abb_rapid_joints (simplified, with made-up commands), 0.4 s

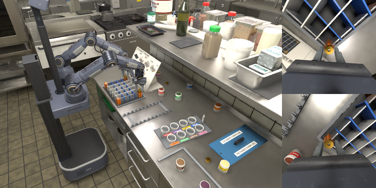R joints 14 49 15 77 -38 60 148, 567 -261 76, 0 0 -100, -75 66 0, 39. L joints -39 66 -34 69 14 58 -126, 562 9 77, 0 0 -100, -66 75 0, 38. Torso joints 581. Base. Camera -63 -1446 1009, 39 71 -59, 88 -48 0
T_ROB_R: MoveAbsJ [14.3,48.9,15.5,77.0,-37.7,59.6,148.1], v10, fine, tool0;
T_ROB_R: g_MoveTo 38.5;
T_ROB_L: MoveAbsJ [-38.7,66.0,-34.0,69.0,14.1,57.8,-125.9], v10, fine, tool0;
T_ROB_L: g_MoveTo 38.0;
Set_torso [580.9];
Set_base [0.0,0.0,0.0];

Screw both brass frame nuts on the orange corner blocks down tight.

T_ROB_R: MoveAbsJ [20.3,50.6,25.9,76.9,-46.0,63.1,99.0], v150, fine, tool0;
T_ROB_R: g_MoveTo 43.5;
T_ROB_L: MoveAbsJ [-43.9,69.8,-45.3,69.3,26.9,59.7,-79.7], v150, fine, tool0;
